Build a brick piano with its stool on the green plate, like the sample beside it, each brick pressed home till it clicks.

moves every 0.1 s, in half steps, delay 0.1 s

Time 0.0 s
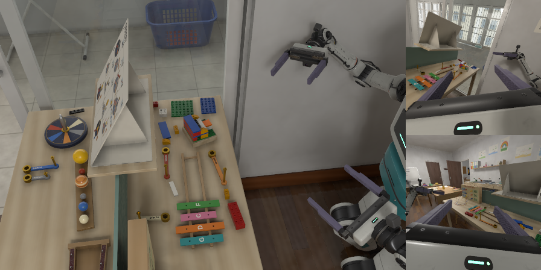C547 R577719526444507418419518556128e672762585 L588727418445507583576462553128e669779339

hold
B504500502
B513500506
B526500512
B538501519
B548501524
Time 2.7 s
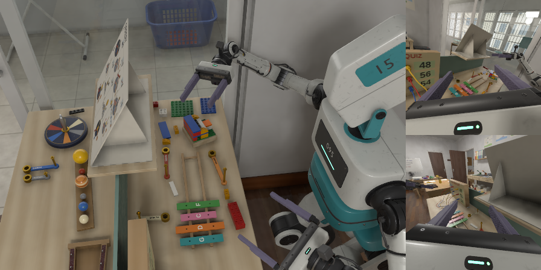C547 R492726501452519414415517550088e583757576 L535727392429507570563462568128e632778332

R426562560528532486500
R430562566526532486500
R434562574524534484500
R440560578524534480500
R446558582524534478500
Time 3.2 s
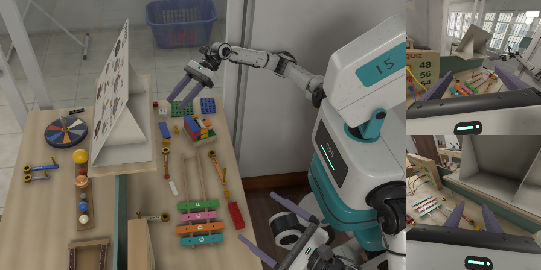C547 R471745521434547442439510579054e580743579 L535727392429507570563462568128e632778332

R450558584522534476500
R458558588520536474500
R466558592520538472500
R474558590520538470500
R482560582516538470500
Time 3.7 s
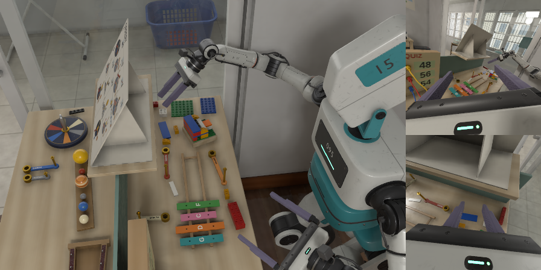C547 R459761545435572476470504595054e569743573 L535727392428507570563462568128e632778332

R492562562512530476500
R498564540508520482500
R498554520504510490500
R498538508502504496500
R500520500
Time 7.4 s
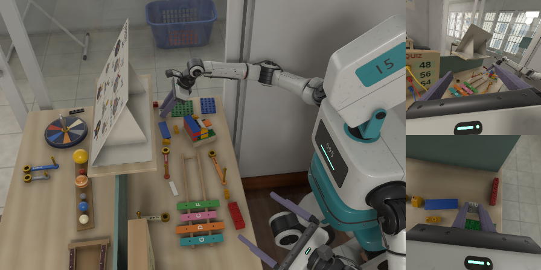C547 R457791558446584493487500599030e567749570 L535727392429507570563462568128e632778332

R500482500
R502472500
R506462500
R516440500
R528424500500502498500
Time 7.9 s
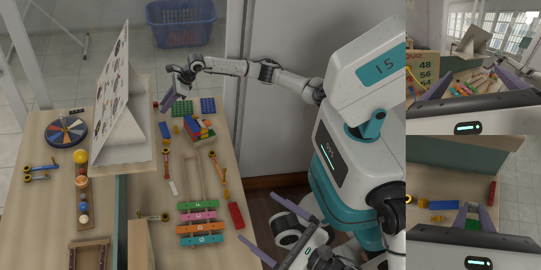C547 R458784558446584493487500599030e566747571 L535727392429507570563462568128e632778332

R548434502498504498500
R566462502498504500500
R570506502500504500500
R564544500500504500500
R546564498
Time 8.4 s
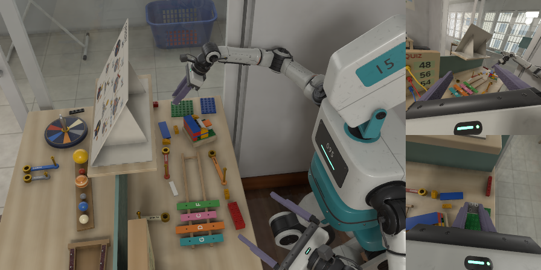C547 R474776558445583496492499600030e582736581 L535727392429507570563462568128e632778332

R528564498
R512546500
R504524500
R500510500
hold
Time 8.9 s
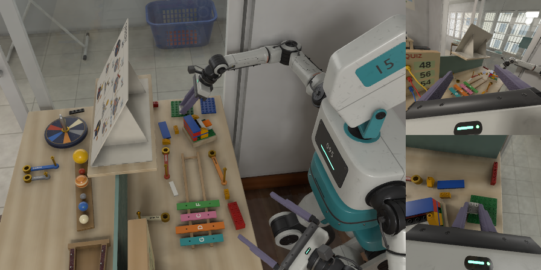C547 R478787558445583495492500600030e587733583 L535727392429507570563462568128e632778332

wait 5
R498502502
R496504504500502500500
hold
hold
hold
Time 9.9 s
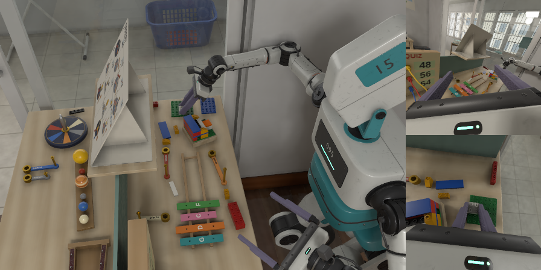C547 R477787558445583496493500600030e586733583 L535727392429507570563462568128e632778332

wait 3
R500502502
R498504502
R500506500
hold
R500504500
R500506500500500498500
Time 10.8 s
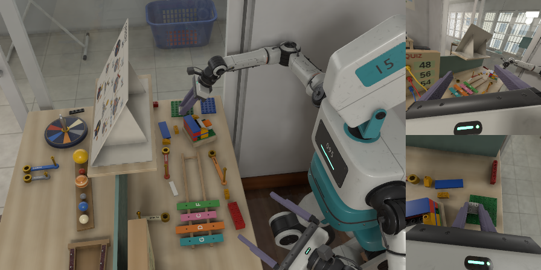C547 R477788558445583496493500600030e586734583 L535727392429507570563462568128e632778332

R500512500
R504520500
R506528500500500496500
R508536500
R508536500500500492500
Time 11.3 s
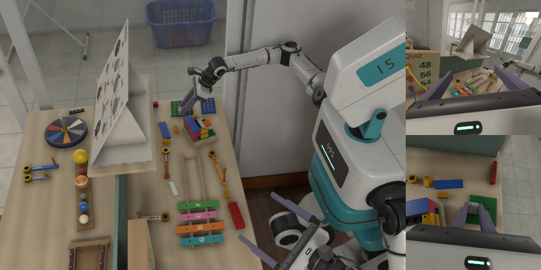C547 R477788558444583496493500600030e586733583 L536726392429507570563462568128e632778333

hold
hold
R504524500500498494500
R502510500
R502500500500500496500
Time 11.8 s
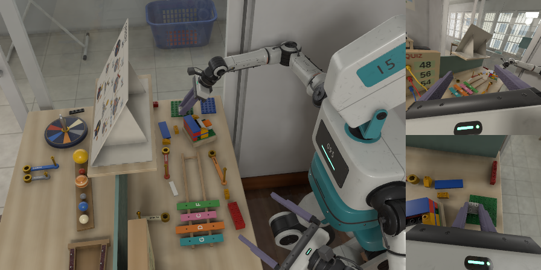C547 R477788558445583496492500600030e586734583 L536727392429507570563462568128e632779333

R500492500
R500490500
R500494500
hold
hold
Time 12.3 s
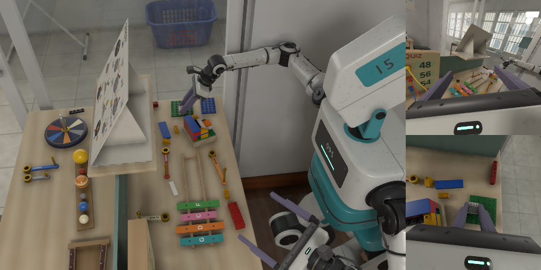C547 R477787558446584496492500600030e586734583 L535726392429507570563462568128e631778332

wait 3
R498502500
R498506500
R498508500
R500506500
R500506500
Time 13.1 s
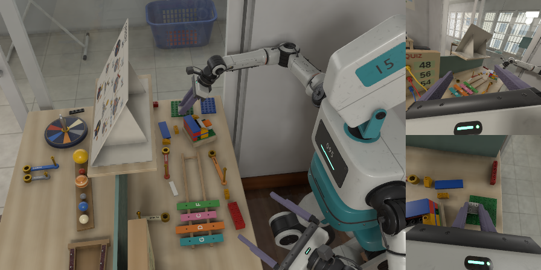C547 R477788558446584496492500600030e585735583 L535727392429507570563462568128e632778332

R500506500
R502512500
R504518500500500498500
R506526500
R508532500500500494500
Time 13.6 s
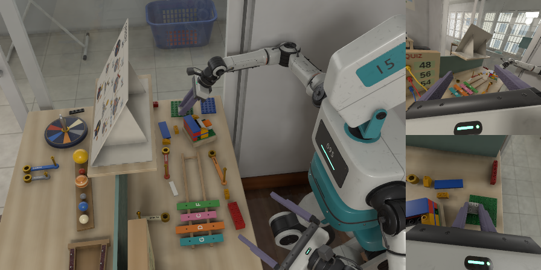C547 R477789558445583496492500600030e586734583 L536727392429507570563462568128e632778332

R508528500
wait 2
R504516500500500496500
R502504500500500498511
R500500500
hold
R500500500
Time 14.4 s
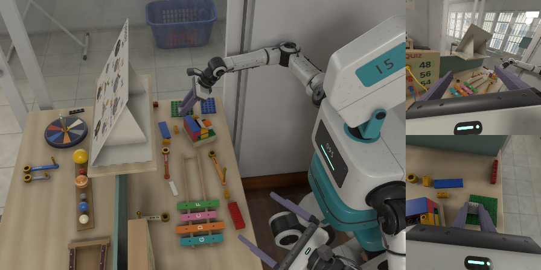C547 R477789558445584496492500600041e586735583 L535727392429507570563462568128e631778332

hold
hold
R502478500
R504456500
R502454500
R500462496500500498500
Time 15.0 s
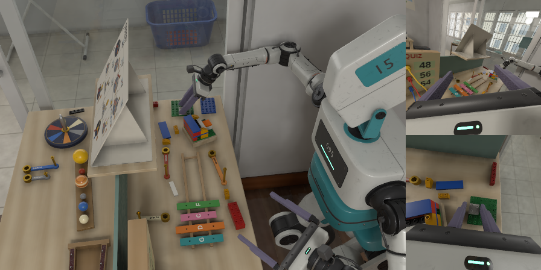C547 R477783559445584496492500600041e586733583 L535726392429507570563462568128e631778332

R498450492
R496430488500498496504
R496418482500496494500
R494418474502494490500
R490432462502492486500
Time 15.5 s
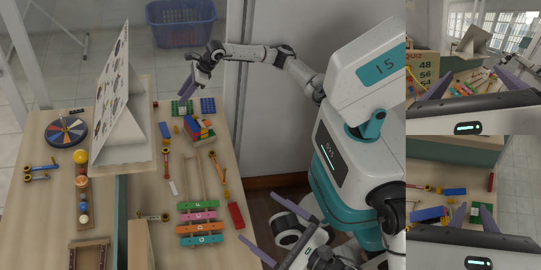C547 R477766555449586495490500599042e575738578 L535727392429507570563462568128e632778332

R488452448504490482500
R486482436504486478500
R486510430504484476500
R488542440504488480500e454494460
R492564456504492486500e478506478
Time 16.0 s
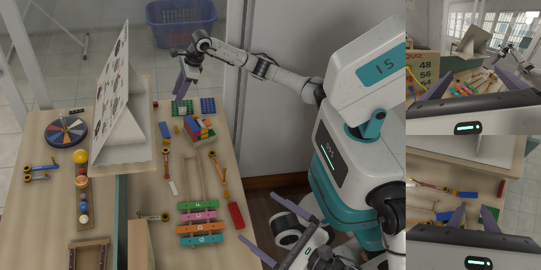C547 R474759541465593492479500598045e556738565 L535727392428507570563462568128e632778332

R494574472502494490500e494522488
R496576478502496492500e498524492
R496558486502496496500
R498538492
R500518496
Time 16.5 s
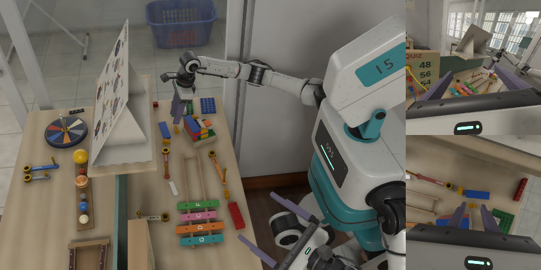C547 R472777533475597493473500596045e553743561 L535727392429507570563462568128e631778332

hold
R500500500
hold
hold
R500500500500500498500
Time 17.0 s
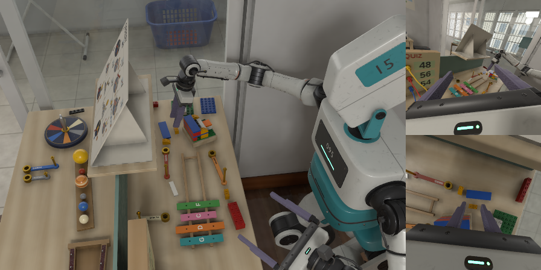C547 R472779532475596493473500596045e554743561 L535727392429507570563462568128e631778332

hold
R500500500500500500500
hold
hold
hold
R500518500
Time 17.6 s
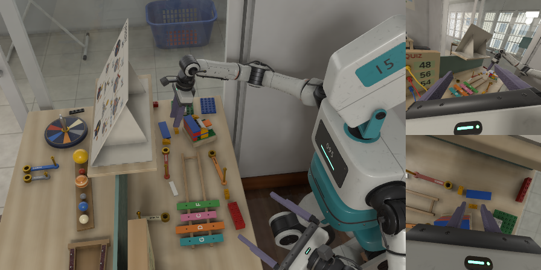C547 R472779532475597493473500596045e553743561 L535727392429507570563462568128e631778332

R500538500
R502550500
R500550500
R500538502500502500500
R500522502
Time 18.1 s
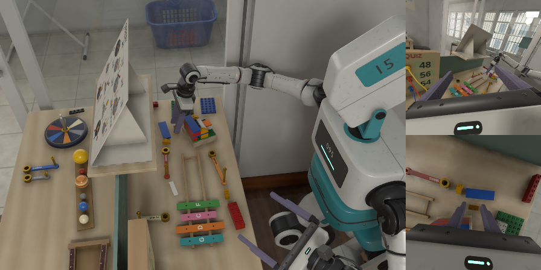C547 R472790532475597493473500596045e556747562 L535727392429507570563462568128e631778332

R500508500
hold
hold
R500500500500500500460
R500500500500500500460
R500500500500500500460
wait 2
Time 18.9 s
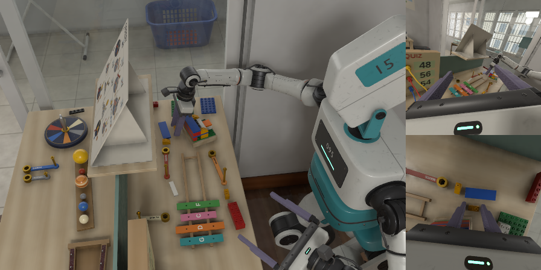C547 R472791532475597493474500597035e556747562 L535727392429507570563462568128e631778332

R500500500500500500490
R500500500500500500490
R500500500500500500490
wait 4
R500484500
R500466502
R498442508
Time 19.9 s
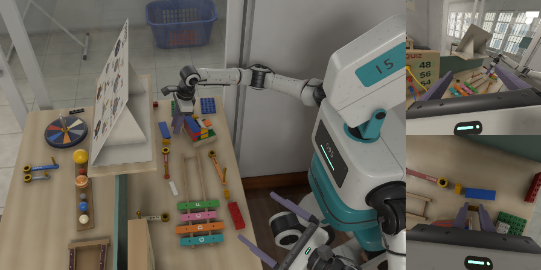C547 R472788533475597493474500597030e556746562 L535727392429507570563462568128e631778332

R496426518500504500500
R494424534500508500500
R492434552500510500500
R488458570500514500500
R486486580500516500500
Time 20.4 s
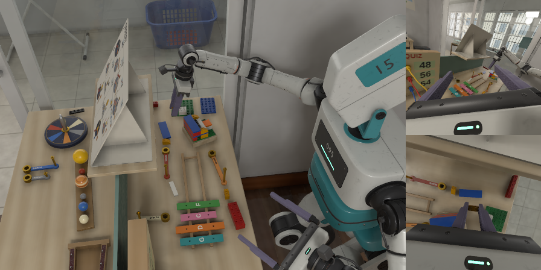C547 R470770544475597495482501598030e553738562 L535727392429507570563462568128e631778332

R486518578502516500500
R488542568502514500500
R490554546502510500500
R494550528
R498536514500502502500
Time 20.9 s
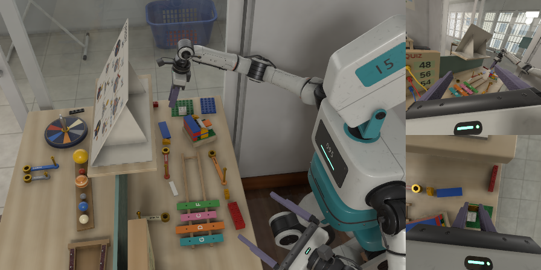C547 R467780559475597498492500600030e555739564 L535727392429507570563462568128e631778332

R500518504
R500506500500500500500
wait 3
R500500498
hold
hold
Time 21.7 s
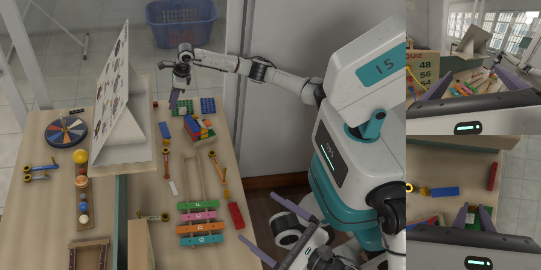C547 R467783560475597498492500600030e556740564 L535727392429507570563462568128e631778332

hold
R500502512
R500502524
R500500530
R500500526
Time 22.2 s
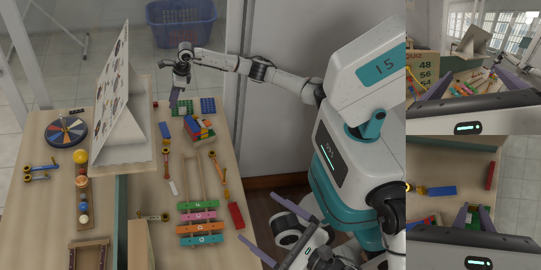C547 R467783564475597498492500600030e556740565 L535727392429507570563462568128e631778332

R500508516
R500516506
R500522502
R500520500
R500512500
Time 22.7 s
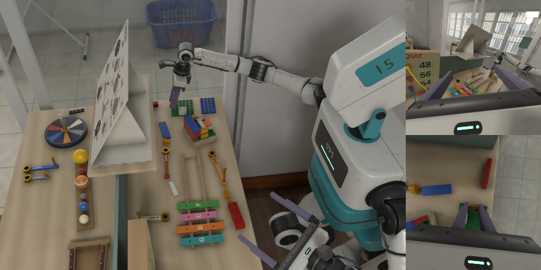C547 R467787566475597498492500600030e557741565 L535727392429507570563462568128e631778332

hold
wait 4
R500502500
R500504500500498500500
R500504500
R500504500
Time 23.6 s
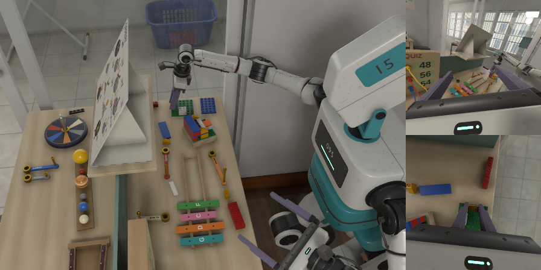C547 R467788566475597498492500600030e557741565 L535727392429507570563462568128e631778332

R500506500
R500508500
R500516500
R502526500500500498500
R502528500
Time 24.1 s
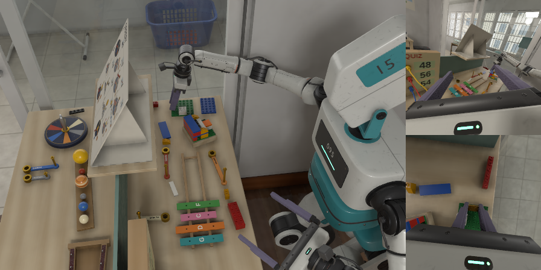C547 R467789566474596498492500600030e558742565 L536726392429507570563462568128e632778332

hold
hold
R502518500
R500506500
R500498500
R500490500500500500500
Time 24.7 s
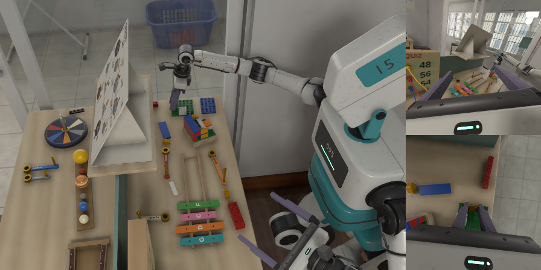C547 R467789566475597498492500600030e557741565 L535727392429507570563462568128e631779332

R498488500
hold
R500500500
hold
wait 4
R500504500
